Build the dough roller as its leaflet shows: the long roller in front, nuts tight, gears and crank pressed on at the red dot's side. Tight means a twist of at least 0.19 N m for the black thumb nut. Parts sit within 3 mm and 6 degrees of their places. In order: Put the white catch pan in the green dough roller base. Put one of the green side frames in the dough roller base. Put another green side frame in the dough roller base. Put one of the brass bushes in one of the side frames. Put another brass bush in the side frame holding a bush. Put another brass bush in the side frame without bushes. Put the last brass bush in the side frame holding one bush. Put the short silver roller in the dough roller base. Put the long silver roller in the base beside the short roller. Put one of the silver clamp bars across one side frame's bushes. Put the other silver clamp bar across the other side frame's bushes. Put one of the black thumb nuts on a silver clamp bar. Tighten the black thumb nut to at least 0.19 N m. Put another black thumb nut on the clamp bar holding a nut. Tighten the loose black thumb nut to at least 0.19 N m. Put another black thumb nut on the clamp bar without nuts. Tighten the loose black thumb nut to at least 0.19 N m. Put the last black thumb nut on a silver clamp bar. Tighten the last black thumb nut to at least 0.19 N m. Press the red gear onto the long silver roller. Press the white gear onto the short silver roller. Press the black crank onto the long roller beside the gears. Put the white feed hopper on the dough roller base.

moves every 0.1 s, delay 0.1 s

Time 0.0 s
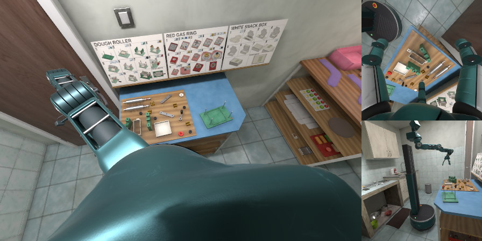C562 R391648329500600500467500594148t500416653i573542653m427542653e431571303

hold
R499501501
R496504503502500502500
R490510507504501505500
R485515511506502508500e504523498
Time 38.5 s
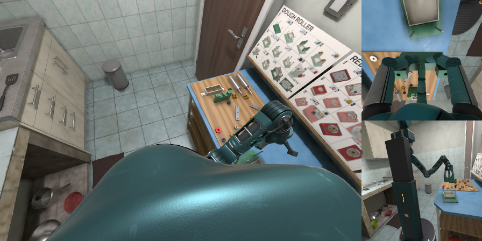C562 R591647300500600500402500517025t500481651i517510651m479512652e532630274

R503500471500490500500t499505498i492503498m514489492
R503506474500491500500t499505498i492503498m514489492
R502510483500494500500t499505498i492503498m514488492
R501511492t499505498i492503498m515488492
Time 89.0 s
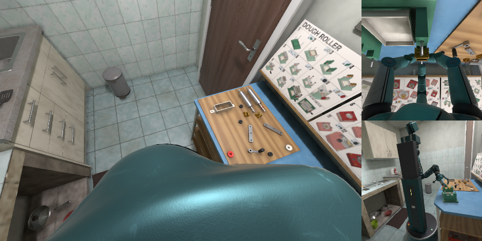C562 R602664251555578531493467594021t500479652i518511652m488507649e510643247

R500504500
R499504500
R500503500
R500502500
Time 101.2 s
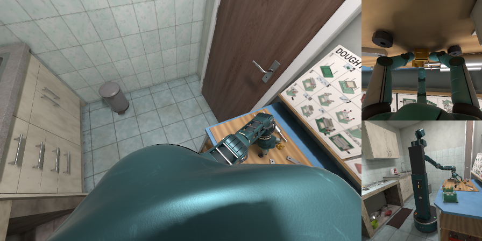C562 R626685311562578506531469590038t500473652i524514652m476514652e544617284

Rt500501500i499499500m501499500
Rt500503498i495497498m505497498
hold
Rt500505499i494497498m505497498
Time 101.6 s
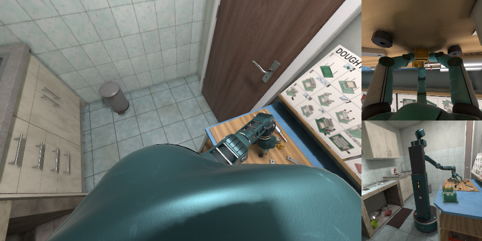C562 R626685310562578506531469590030t500476652i521512652m481511651e544617284

hold
Rt500502500i498499499m500500501
hold
hold
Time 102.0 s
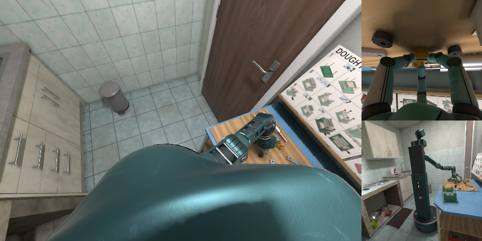C562 R626685311562578506531469590026t500477652i519511651m484509651e544617284

Rt500503499i497498499m501500499
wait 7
R500494500
R499487501
R495480507500496500500
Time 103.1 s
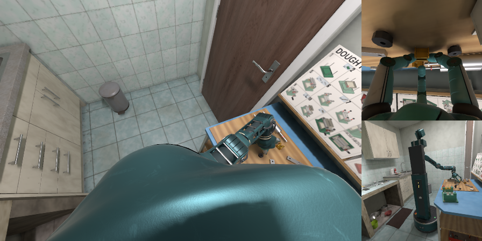C562 R626684310562578506531469590025t500478652i519511652m484509650e544617284

R488477516500492500500
R479481528500487499500i496498499
R472487537500483499500t500503499i495498499m501499500
R468491542500480500500t500504499i494497498m502499500
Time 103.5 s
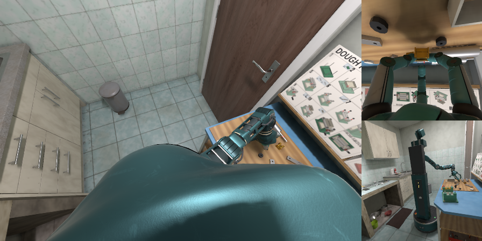C562 R621676317561578513521468592025t500478652i519511652m484509650e539622284

R468491542500480500500t500505498i494497497m503499499
R467493540500480500500i493497497m503498499
R465495538501480500500t500506498i493497497
R463496536501480500500i493497497
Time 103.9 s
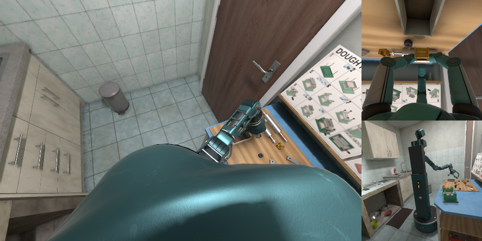C562 R608673334555578529495469595023t500478652i519511652m486508650e530626286

R461496535500480500500t500505498i493497497
R461496534500480500500
R460496532500480500500
R459496530501480500500
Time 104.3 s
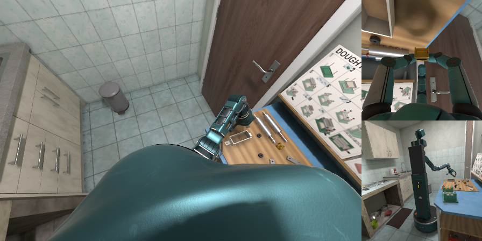C562 R592671350545578543468469589021t500479652i519511652m488507649e523629287

R457496528501480500500
R456497526500480500500
R456496526500480500500
R455496524500479500500
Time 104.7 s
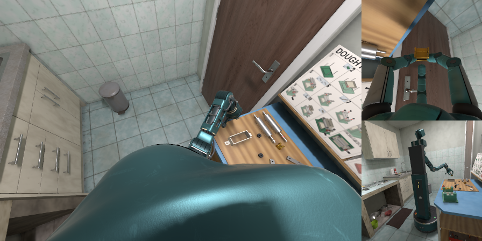C562 R574669362531578555444469577021t500478652i519511652m488507649e516631287

R455496522501479500500
R454496519501480500500
R453496518500480500500
R452496516500480500500
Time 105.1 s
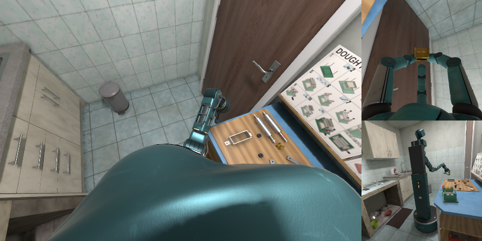C562 R555668372514578562424468557021t500478652i518511652m488507649e510633286

R452496515500480500500
R451496512500480500500i493497497
R451496510500480501500i493497497
R451497508500480501500i493497497
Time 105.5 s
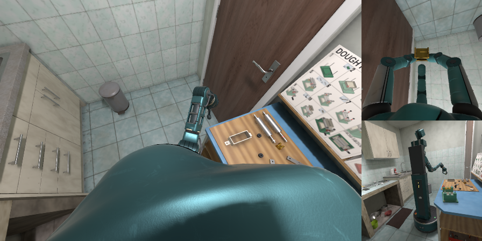C562 R534666378497578563411469534021t500479652i518511652m488507649e505634286

R451496508501480500500i493497497
R450496506501479500500i493497497
R451496503500480500500i493498497
R451496501500480501500i493498497
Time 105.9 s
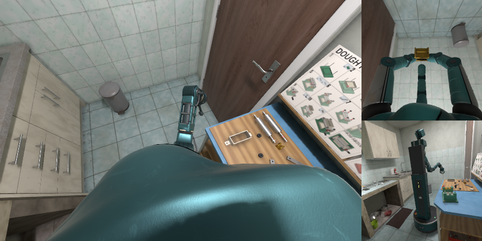C562 R513665381479578559405469507021t500479652i518511652m488507649e500635286

R451496499500480501500i493498497
R451496498500480500500i493498498
R451497496500480500500i493498498
R451496494500480500500i493498497
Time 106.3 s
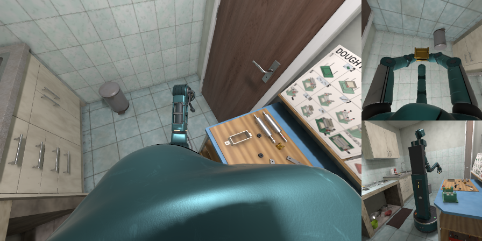C562 R493664381463578551407469480021t500479652i519511652m488507649e495635286

R452496492500479500500i492498497
R452496490500479500500i492498497
R453496489500480501500i493498497
R454496487500480501500i493498497
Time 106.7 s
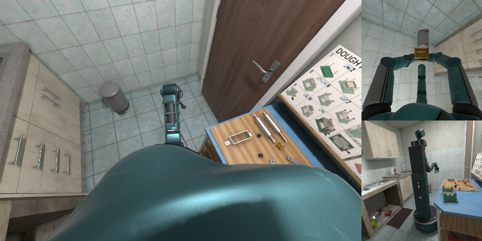C562 R472662377450578538417469454021t500479652i519511652m488507649e491635286

R455496486500480501500i492498497
R455496483500480500500i492498497
R455496481500480500500i492498497
R456496480500480500500i492498497
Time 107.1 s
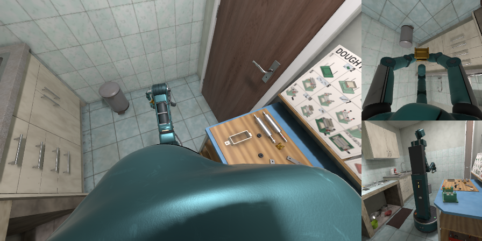C562 R453661371441578522433469433021t500479652i519511652m488507649e486634286

R457496479500480500500i492498497
R458496477500480501500i492498497
R459496475500480501500i492498497
R461496474500480500500i492498497
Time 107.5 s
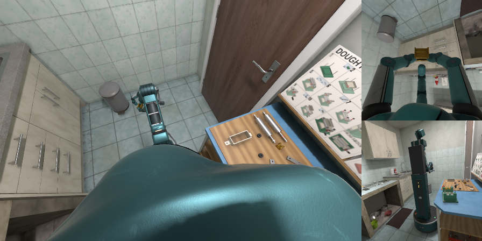C562 R435659362438578505455469416021t500479652i519511652m488507649e481634286

R461496473500480500500i492498497
R462496472500480500500i492498497
R464497470500480501500i492498497
R465497468500480501500i492498497
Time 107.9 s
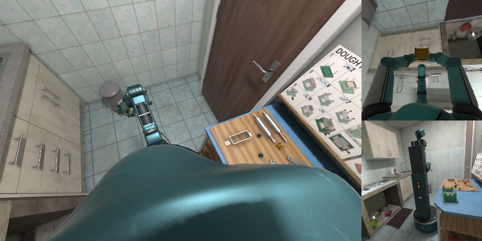C562 R418658350439578487480469407021t500479652i519511652m488507649e476633286

R467496467500480500500i492498497
R468495466500480500500i492498497
R469496465500480500500i492498497
R470497464499480500500i492499497
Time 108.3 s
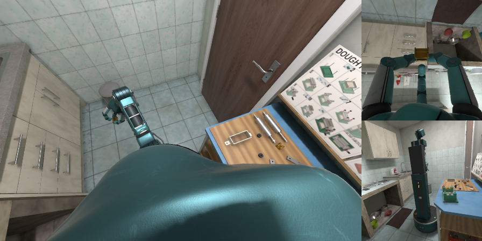C562 R405657336445578470508469405021t500479652i519511652m488507649e470631285

R472496463499480500500i492499497
R473496462500480500500i492499497
R475496461500480500500i492499497
R476496460500480501500i492499497
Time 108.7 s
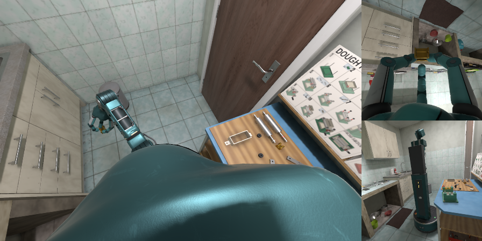C562 R393655321456578456534469411021t500479652i519511652m488507649e463630283

R478496460500480501500i492499497
R480496459500480500500i492499497
R482496458499480500500i492499497
R483496457500481500500i492499497
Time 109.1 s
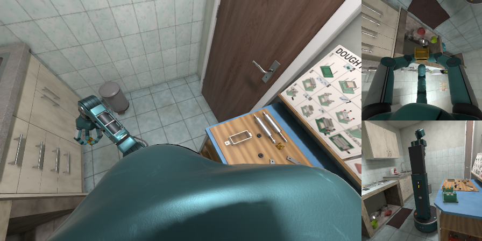C562 R383654301473578444561469427021t500479652i519511652m488507649e455627280

R484496457500481500500i492499497
R486496456500480500500i492499497
R488496456499480500500i492499497
R490497455499480500500i492499497
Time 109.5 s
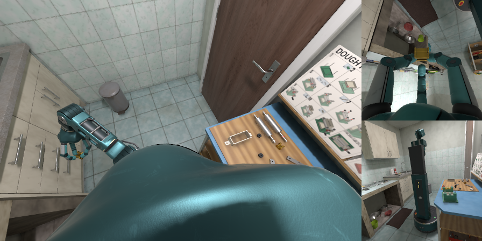C562 R378653286487578439577469444021t500479652i519511652m488507649e450626276

R492496455500480500500i492499497
R493496455500480500500i492499497
R494496455500480500500i492499497
R497497455500480500500i492499497
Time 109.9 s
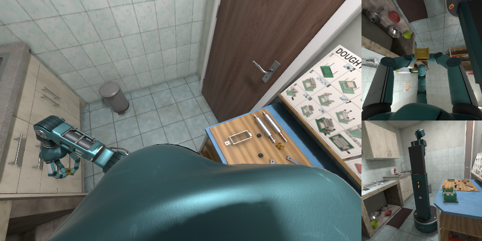C562 R374651267505578438589469468021t500479652i519511652m488507649e443623270

R499496455499481500500i492499497
R500496456499481500500i492499497
R501496458500482500500i492499497
R501497468500486500500i492499497
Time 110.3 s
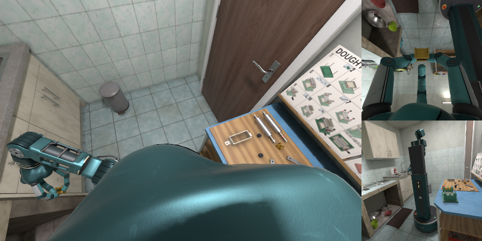C562 R374650249523578442595468495021t500479652i519511652m488507649e437621263

R500498479500491501500i492499497
R500499490499495501500i492499497
Ri492499497
Ri492499497
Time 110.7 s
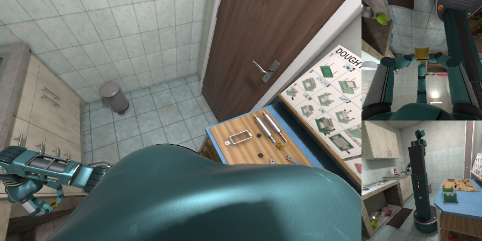C562 R374649239531578446595469509021t500479652i519511652m488507649e435619259

Ri492499497
Ri492499497
Ri492499497
Ri492499497 B499500500
Ri492499497 B495500500
